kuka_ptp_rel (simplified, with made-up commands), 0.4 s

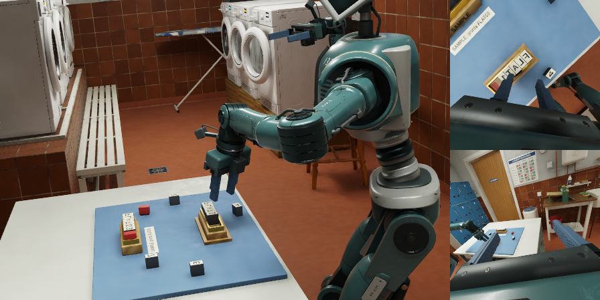R joints 7 45 69 133 -67 89 -6, 295 -355 407, 78 61 -9, 62 -79 0, 110. L joints 74 75 -81 133 -104 72 25, 378 249 102, 26 -17 -95, -55 -84 0, 46. Torso joints 410. Base. Camera 21 1641 617, 23 -93 -27, -97 -22 -8

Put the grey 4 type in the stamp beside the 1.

L: PTP_REL {A1 -0.63, A2 -6.40, A3 0.31, A4 3.81, A5 -7.04, A6 7.66, A7 26.45}
